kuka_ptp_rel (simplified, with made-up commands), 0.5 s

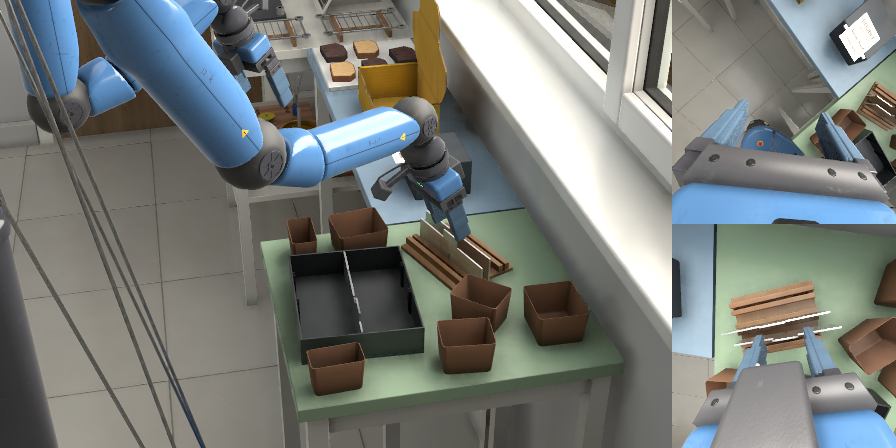R joints -18 24 61 -5 -65 15, 625 -62 873, 34 2 -94, 7 -100 0, 54. L joints 12 -7 125 0 -97 -166, 438 291 1006, 34 7 -94, 42 -90 8, 94. Torso joints 803. Base. Camera -137 -1320 1816, 34 77 -54, 91 -42 -3

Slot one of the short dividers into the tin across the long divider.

R: PTP_REL {A1 0.02, A2 0.92, A3 -5.89, A4 -0.10, A5 5.41, A6 0.13}
